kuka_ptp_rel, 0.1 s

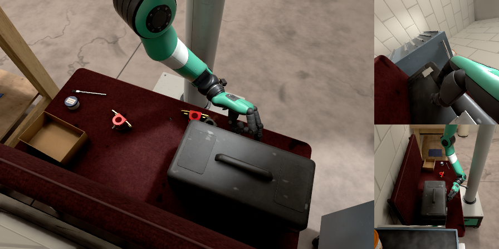R joints -148 -17 51 -86 -85 125, 140 263 123, 58 50 -64, 12 73 67, 25, tips 21 29 153, 21 93 155, 9 55 93. Camera 543 188 844, -46 -15 -88, -36 93 2

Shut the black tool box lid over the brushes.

PTP_REL {A1 -2.49, A2 -0.12, A3 1.12, A4 1.88, A5 -1.81, A6 -0.59}
GRIP(31.5)
SET_thumb({thumb_x 0.0, thumb_y -5.0, thumb_z 0.0})
SET_index({index_x 0.0, index_y 6.9, index_z 0.0})
